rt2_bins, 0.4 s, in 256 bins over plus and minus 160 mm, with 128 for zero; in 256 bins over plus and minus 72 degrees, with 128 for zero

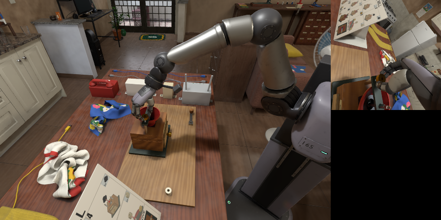R 434 -491 1076, 0 0 -100, 97 -24 0, 18, tips 13 22 104, 20 52 105, 5 53 105, -8 36 47. Base. Camera 713 -104 1501, -54 -54 -65, -70 72 -1

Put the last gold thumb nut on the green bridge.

0 130 128 118 128 128 128 247 128 128 128 128 128 128 128 128 128 128 128 128 128 128 128
